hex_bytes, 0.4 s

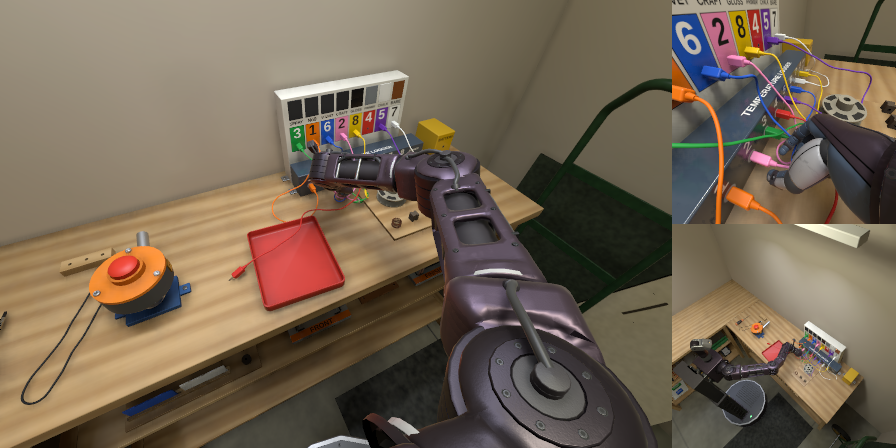R -6 499 628, -40 79 46, 88 18 44, 13, tips 13 21 104, 13 57 105, 6 36 62, -8 34 55, -18 33 50. Base. Head -37 46. Camera 546, 1 72 69, 100 -1 0

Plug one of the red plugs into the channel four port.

7FD7FE8787FB7F9800D73800800800800800800800800800800800800800800800800800800800800
